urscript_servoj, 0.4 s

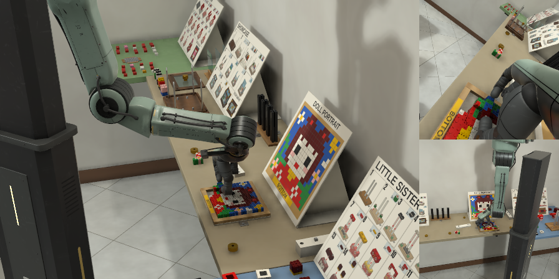R joints 63 6 75 36 -96 -109, 334 -257 29, -1 5 -100, 71 71 2, 25, tips 22 26 129, 22 86 130, 8 54 76, -13 51 67. Torso joints 810. Base. Camera -1015 -1132 940, 75 51 -43, 54 -84 -5
servoj([1.1070, 0.1071, 1.3100, 0.6203, -1.6780, -1.8953])
rq_move(199)
set_thumb([0.022, 0.026, 0.129])
set_index([0.022, 0.086, 0.130])
set_middle([0.008, 0.054, 0.076])
set_ring([-0.013, 0.051, 0.067])
set_torso([0.810])
set_base([0.000, 0.000, 0.0000])

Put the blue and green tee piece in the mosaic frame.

servoj([1.1074, 0.1102, 1.2904, 0.6187, -1.6644, -1.9049])
rq_move(234)
set_thumb([0.022, 0.032, 0.127])
set_index([0.023, 0.080, 0.128])
set_ring([-0.013, 0.051, 0.068])
set_base([0.000, 0.000, -0.0005])
